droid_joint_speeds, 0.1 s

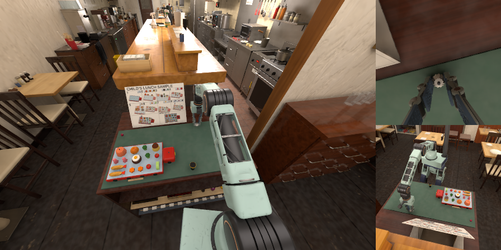R joints -12 67 -2 51 2 62 -3, 687 131 38, 0 0 -100, 24 -97 0, 25. Torso joints 368. Base. Camera 1 142 707, 70 6 -71, 8 -100 0

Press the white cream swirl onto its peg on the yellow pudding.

[-0.05, -0.24, 0.00, 0.15, -0.01, 0.09, 0.05, 1.00, 0.001, 0.000, 0.000, 0.00]
